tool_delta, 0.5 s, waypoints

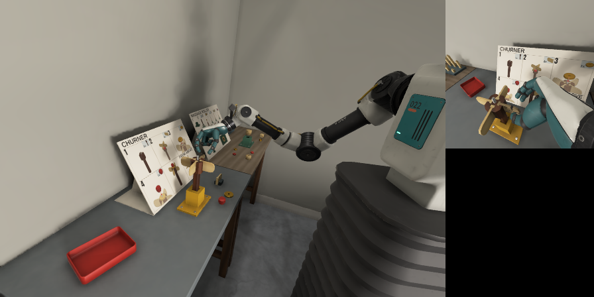R -40 341 783, -19 77 -61, -96 0 29, 33, tips 15 23 124, 23 70 125, 7 71 126, -10 40 67, -22 39 60. Base. Camera 563, 4 38 92, 99 -11 0

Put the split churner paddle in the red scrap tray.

R500500531500500501489t499505500i500494500m500493500r500500499l501500500 B500500500
